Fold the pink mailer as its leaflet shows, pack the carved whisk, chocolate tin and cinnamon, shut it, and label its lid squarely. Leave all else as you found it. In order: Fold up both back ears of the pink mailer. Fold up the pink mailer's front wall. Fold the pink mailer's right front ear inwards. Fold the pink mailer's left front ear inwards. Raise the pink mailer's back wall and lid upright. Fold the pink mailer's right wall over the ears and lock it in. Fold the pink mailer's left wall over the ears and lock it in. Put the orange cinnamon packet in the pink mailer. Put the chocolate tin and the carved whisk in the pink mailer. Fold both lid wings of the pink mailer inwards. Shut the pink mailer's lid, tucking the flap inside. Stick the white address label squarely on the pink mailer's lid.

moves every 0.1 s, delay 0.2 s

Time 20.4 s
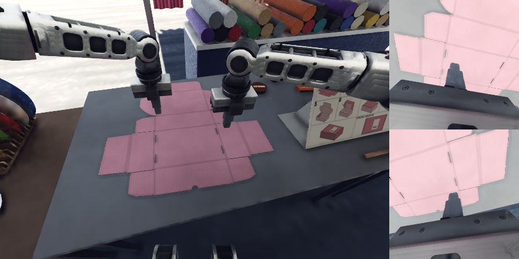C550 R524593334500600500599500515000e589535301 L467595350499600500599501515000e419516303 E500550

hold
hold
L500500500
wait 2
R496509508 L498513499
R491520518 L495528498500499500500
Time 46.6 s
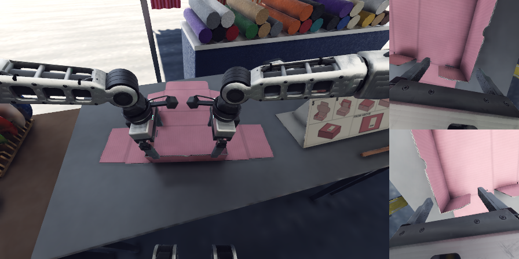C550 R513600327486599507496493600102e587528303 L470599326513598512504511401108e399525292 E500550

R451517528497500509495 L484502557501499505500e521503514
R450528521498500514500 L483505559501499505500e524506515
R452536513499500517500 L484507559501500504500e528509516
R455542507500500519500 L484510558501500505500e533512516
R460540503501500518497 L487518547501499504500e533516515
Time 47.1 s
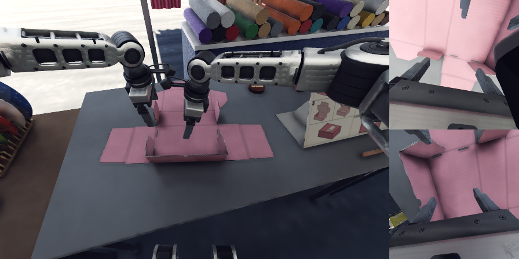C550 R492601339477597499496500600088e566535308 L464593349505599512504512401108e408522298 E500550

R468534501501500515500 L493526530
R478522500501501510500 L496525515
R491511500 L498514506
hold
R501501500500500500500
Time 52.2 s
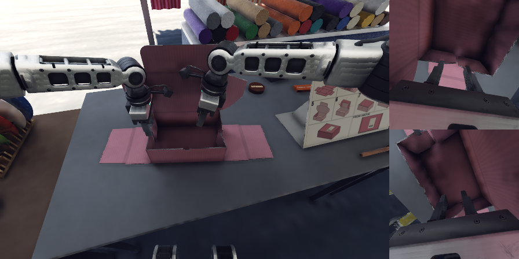C550 R507595341479598503521502598033e581529305 L459607341500600500507500400047e406530298 E500550

R563505502496529496492
R562512502496529496500
R559520503496529495494
R555529504496529495500e517508485
R551536505496529496488e512509488
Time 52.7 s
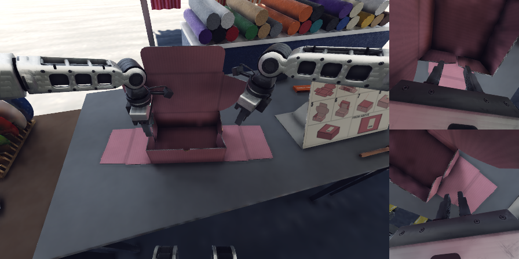C550 R541598342487599505569505573018e602529294 L459607341500600500507500400047e406530298 E500550

R548541505496529496500e507513492
R546541505496528496500e503514496
R538535505497523497500
R529527504498517497500
R516515502499510498500
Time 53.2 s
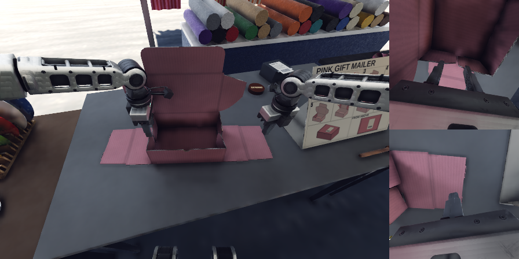C550 R568617344497600501596502527000e607535289 L459607341500600500506500400047e406530298 E500550

hold
R500500501
hold
R499502501
R498510499
R497518498
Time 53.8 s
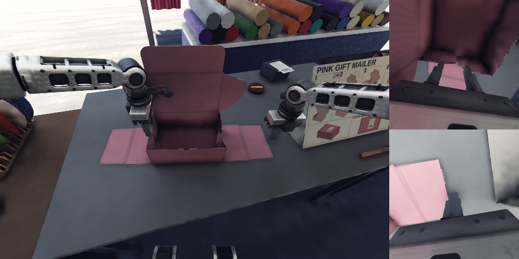C550 R576624345500600500599500510000e607538288 L459607341500600500506500400047e406530298 E500550

R494514498
R492506499
R492502500
R494501500501500500500
R495497500504500501500
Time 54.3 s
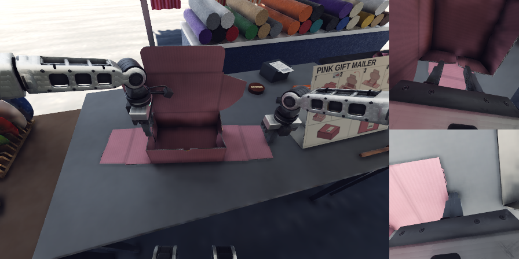C550 R575629345500600500599500510000e606541289 L459607341500600500506500400047e406530298 E500550

R494491501508500503500
R493486501512500506500
R490483501515501511500
R488482501516502516500
R485481500513503520500
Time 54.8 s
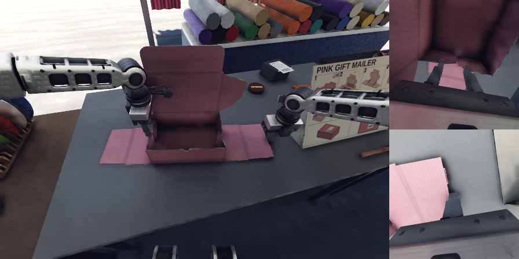C550 R574625345498599511600501510000e610539285 L459607341500600500507500400046e406530298 E500550

R482484499505503525500
R481487500497502527500
R479490500488497526500
R475493500483492524500
R473494500483490520500e481512525
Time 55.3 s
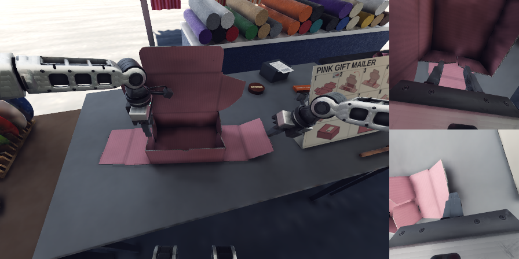C550 R569617345464590526593536505000e619539273 L459607341500600500507500400046e406530298 E500550

R474496499487491514500
R476505500493494507500
R479517500497498500500
R481523500499499495500
R487522500500500492500
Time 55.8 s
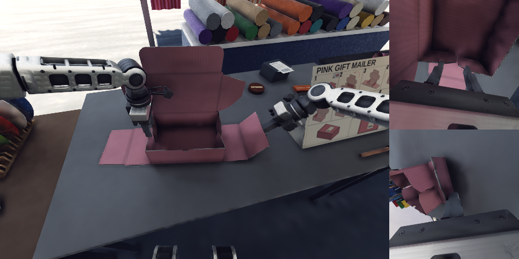C550 R558615344438579499579562504000e612545282 L459607341500600500507500400046e406530298 E500550

R492515500500500494500
R494504500
R492491500500500499500
R491481501500500498529
R490477501500500497500
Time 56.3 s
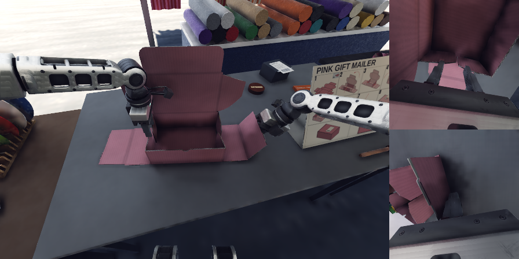C550 R552623344445584498584555504000e608547285 L459607341500600500507500400046e406530298 E500550

R488477501500500497540e501484503
R481481500500500498520e498486506
R477484500500500498509
R473488500500500497500
R471490500500500497500
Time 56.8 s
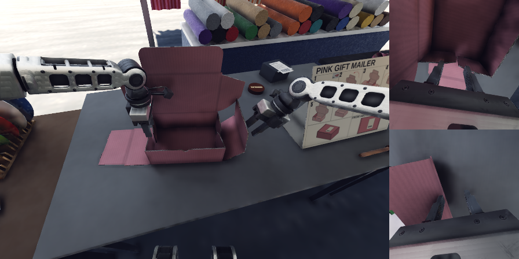C550 R547612344449586498586551504048e609540286 L459607341500600500507500400046e406530298 E500550

R470494500500500497500
R470497500500500496500
R469499500500500494500
R470501500500500493509
R471504500500500491500e475490519
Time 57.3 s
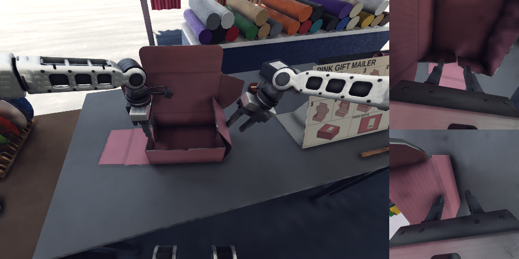C550 R533606343453588498588547504050e604536292 L459607341500600500506500400046e406530298 E500550

R470506500500500488516
R474513501501500483500
R481519501501500480493
R491525500500500481500
R499529500500500483488
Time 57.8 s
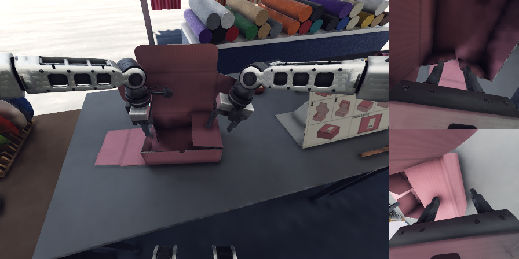C550 R519607342471596499596529504072e589532302 L459607341500600501507501400047e406530298 E500550

R506530501500500486500
R509528501500500490500
R507518501500500494500
R503508501
hold
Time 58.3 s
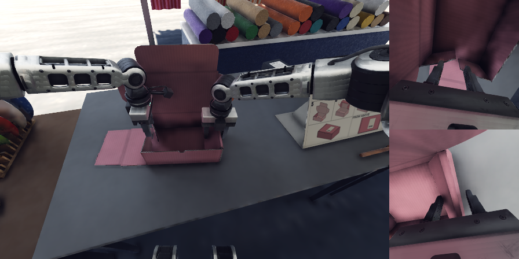C550 R518620342498600500600502505054e574534307 L459607341500600501507501400047e406530298 E500550

hold
R498505500500500500497 L499509495496501500507
R497509500e495502501 L500507495
R497508500500499500500 L499508496
R499503500500499500485
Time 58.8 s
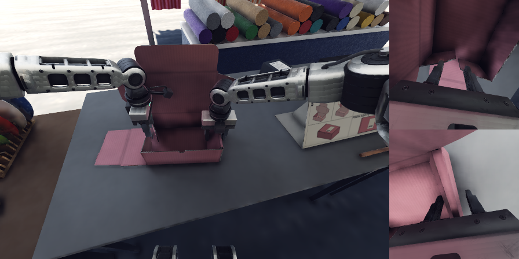C550 R519622342500600500600500505051e573535307 L459607341500600501506501400051e406530297 E500550

R501500500 L499508497498500501500
R503500501500500500485
R504499501
R504499501
hold
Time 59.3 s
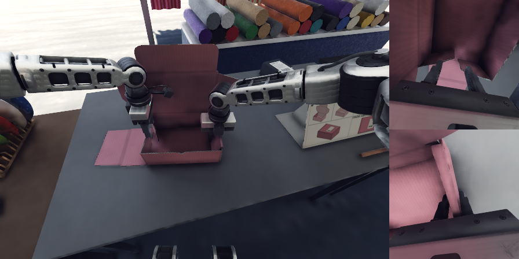C550 R519624342500600500600500506022e573536307 L459607341500600499506499400053e406530298 E500550

hold
R500500501500500499478
hold
R499500500500500500500
hold
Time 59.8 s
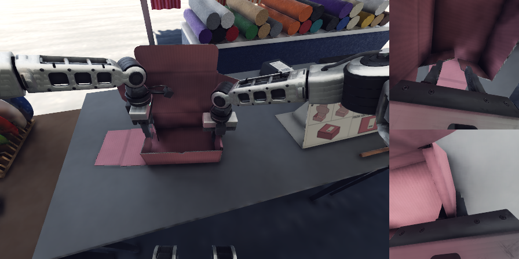C550 R520624342500600500600500506009e573536307 L459607341500600499506499400053e406530298 E500550

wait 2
R499506501500500500506
R499512500
R500516500
R500519500
R500520500
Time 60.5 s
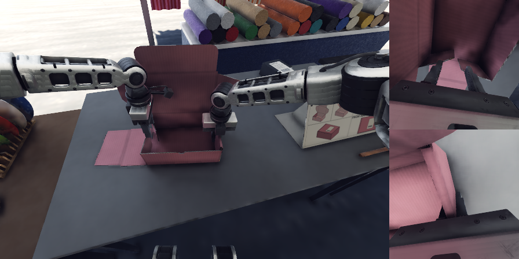C550 R520625343500600501600500506009e573536308 L459607341500600499506499400053e406530298 E500550

R500521499
R500521499
R500518499499500501506 L498506497498500500515
R500511499 L492497494499501500500
R501503499 L484489491499500501500
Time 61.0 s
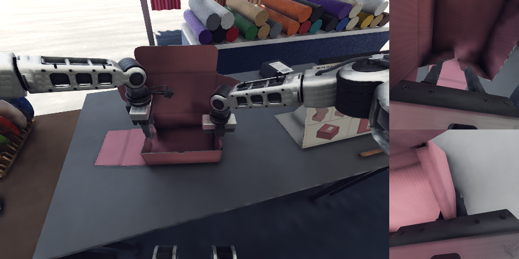C550 R520627343500600501600500506009e572538308 L459607341500600500506500400053e406530299 E500550

R501502499 L478483491500494500500
L473483492501486500496
L465490491501477500500
R501502500 L459497491500470500496e473496476
L456504492500467500500e476497475
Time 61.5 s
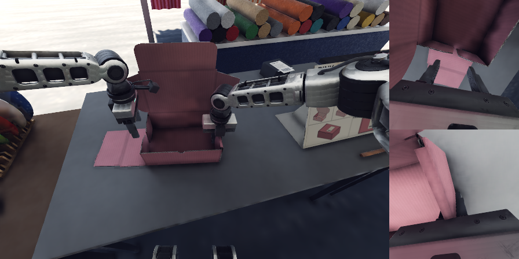C550 R520626342500600500600500506009e573538307 L449600336500600500520500402064e398527292 E500550

Re499499501 L457510495500467500496
L460516498500467500500
L463520502500467500496
L464527502499467501500
L464529504500467501496
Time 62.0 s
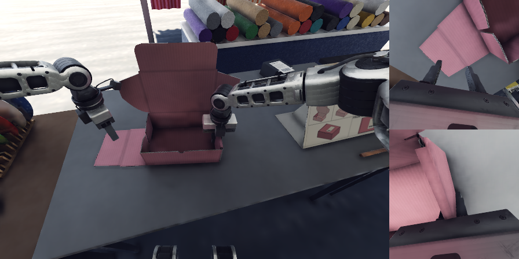C550 R520626342500600500600500506009e573537307 L427604333500600500572500431052e386527279 E500550

L464530504500467500500
L465529504500468500496
R500502500 L470524504500472500500
L477519504501478501496
L487511502501488501500
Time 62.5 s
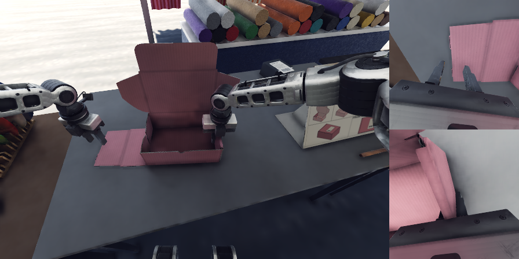C550 R520626342500600500600500506009e573537307 L408620335500600499599500484044e383533275 E500550

L496504501500496500496
hold
L501500500500501500496
hold
L500500500500500500496
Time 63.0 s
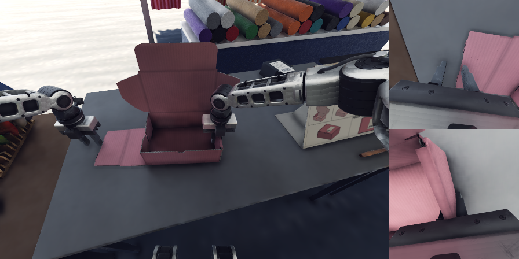C550 R520626342500600500600500506009e573537307 L403623336500600500600500500032e383535275 E500550

hold
L500500501500500500496
hold
L500500500500500500496
hold
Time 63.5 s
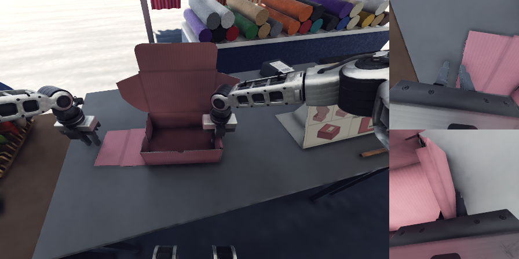C550 R520626342500600500600500506009e573537307 L403623336500600500600500499024e383535275 E500550

L500500500500500500496
hold
L500500500500500500496
hold
L500501500500500500497
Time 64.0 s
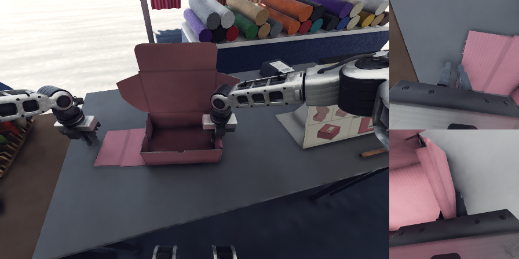C550 R520626342500600500600500506009e573537307 L403623335500600500600500499012e383535275 E500550

hold
L500501500500500500497
L500500501
L500500500500500500495
L501508500
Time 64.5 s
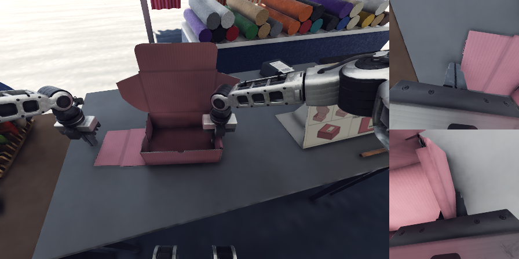C550 R520626342500600500600500506009e573537307 L403623335500600500600500499001e383535274 E500550

L502518500e505504506
L505517500
L508508500
L507502500
hold
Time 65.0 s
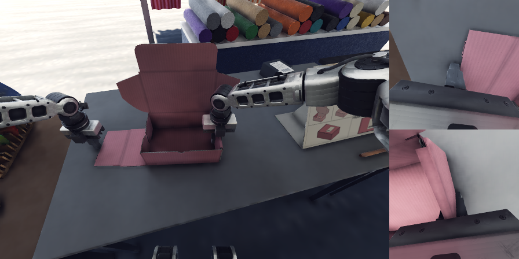C550 R520627342500600500600500506009e573537307 L404629335500600500600500499000e384537276 E500550

L505498500503500500500
L505493501507500499500
L506487501511500496500
L508484501515500492500
L510483501517498487500
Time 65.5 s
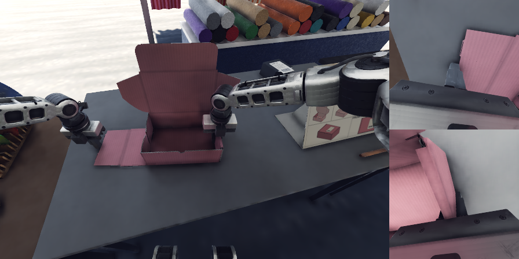C550 R520627342500600500600500506009e573537307 L406627335499600507600501500000e383536275 E500550

L513482501516497482500
L516482501509496477500
L518485501501497473500
L520489502493501473500
L523492502486507475500
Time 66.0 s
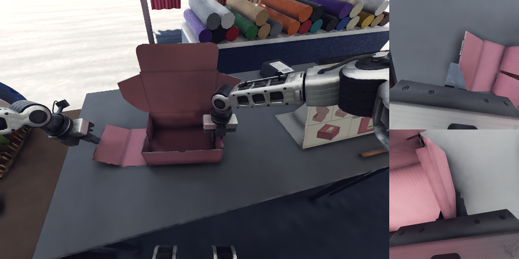C550 R521627342500600500600500506009e573537307 L409619336521593529597477503000e375535260 E500550

L525493502485510478500
L525494501487509482500
L522502500491506490500
L520514500496503498500e510506516
L519522500499502503500
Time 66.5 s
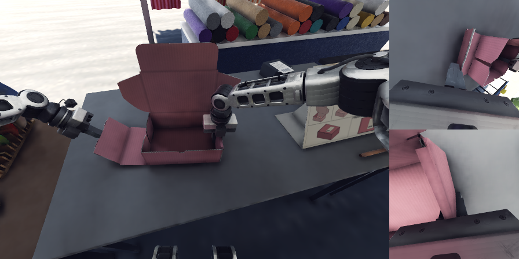C550 R521627342500600500600500505009e573537307 L420614336560579506579439505000e379539267 E500550

L514524500500501508500
L509517500500500507500
L506507500
L504495500500500502500
L507483500499500502529
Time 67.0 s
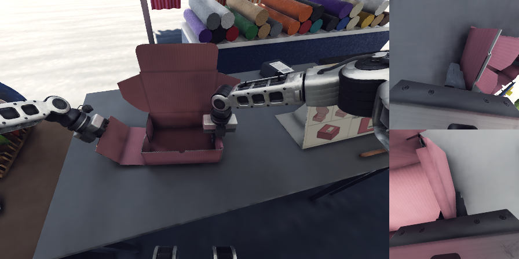C550 R520627342500600500600500506009e573537307 L427624337554584503584446505000e383542273 E500550

L510476501499500502500
L510476501500500502540
L517480501500500502522
L521484501500500503511
L526487501500501503500e505489510
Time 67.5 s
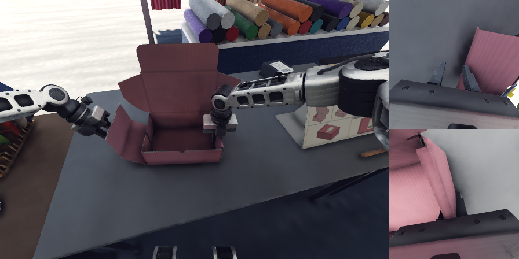C550 R521627342500600500600500505009e573537307 L430614337551586503586449505047e382538273 E500550

L528490501500501503500
L529493501499500503500
L530496501499500504500
L529499501499500505500
L529501501500500506509
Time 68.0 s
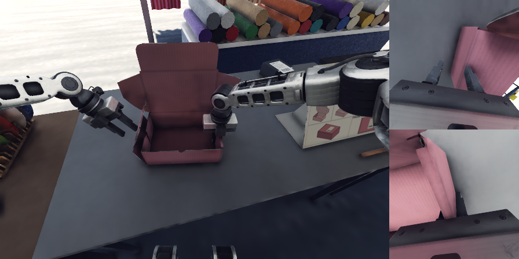C550 R521626342500600500600500505009e573537307 L444606338547588503588453505050e384533277 E500550

L528503502500500509500
L531504502500500510522
L527511501499500515500
L520517501499500519493e536491531
L510521501499500520500e538493528
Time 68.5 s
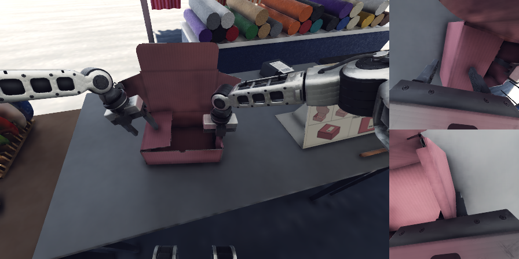C550 R521626342500600500600500505009e573537307 L458607338533594502594467505072e392530287 E500550

L502524501499500518483e532499521
L495527500499500514500e523506513
L495530499499500509500e517511509
L494524499499500505500
L496511500500500502500
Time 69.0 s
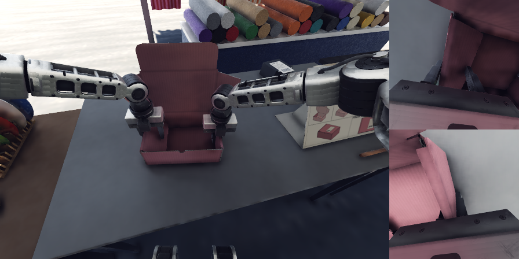C550 R520626342500600500600500505009e573537307 L461618339503600500600497506053e409528299 E500550

L498502500
hold
hold
L495505500500500500497
L491509500
